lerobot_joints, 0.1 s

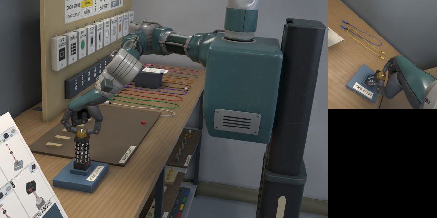R joints 89 32 -95 130 49 -90 97, 434 14 130, 0 1 -100, 100 6 0, 12, tips 17 29 107, 17 66 108, 7 45 63, -10 42 56, -22 41 51. Torso joints 653. Base. Camera 16 1088 605, 17 -93 -32, -98 -20 6
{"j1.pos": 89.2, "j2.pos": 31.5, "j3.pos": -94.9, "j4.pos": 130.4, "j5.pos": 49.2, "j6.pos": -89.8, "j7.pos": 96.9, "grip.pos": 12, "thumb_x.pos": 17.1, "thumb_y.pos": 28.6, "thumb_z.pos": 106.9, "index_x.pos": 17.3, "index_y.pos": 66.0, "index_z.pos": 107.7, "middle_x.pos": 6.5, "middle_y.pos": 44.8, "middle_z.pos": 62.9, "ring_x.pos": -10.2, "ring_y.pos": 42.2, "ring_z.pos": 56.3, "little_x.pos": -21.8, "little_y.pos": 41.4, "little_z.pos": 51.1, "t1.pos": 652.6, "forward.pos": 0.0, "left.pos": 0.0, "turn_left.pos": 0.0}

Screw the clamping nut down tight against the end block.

{"j1.pos": 89.4, "j2.pos": 23.4, "j3.pos": -95.6, "j4.pos": 125.3, "j5.pos": 54.7, "j6.pos": -104.1, "j7.pos": 117.6, "grip.pos": 0, "thumb_x.pos": 20.5, "thumb_y.pos": 53.1, "thumb_z.pos": 93.4, "index_x.pos": 22.4, "index_y.pos": 43.8, "index_z.pos": 94.4, "middle_x.pos": 6.5, "middle_y.pos": 44.7, "middle_z.pos": 62.4, "ring_x.pos": -10.2, "ring_y.pos": 42.7, "ring_z.pos": 55.8, "little_x.pos": -21.5, "little_y.pos": 41.7, "little_z.pos": 50.6, "t1.pos": 654.4, "forward.pos": -0.1, "left.pos": -0.1, "turn_left.pos": 0.0}
